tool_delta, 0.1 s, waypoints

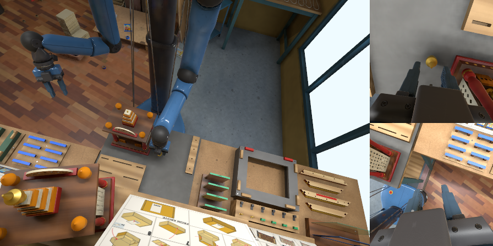R -484 767 509, 13 90 -41, -95 0 -30, 41. L -13 963 314, 0 100 0, -98 0 22, 44. Base. Camera 1822, 11 89 45, 99 -13 0

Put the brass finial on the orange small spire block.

R501500500500500500500 L500500500 B500500500
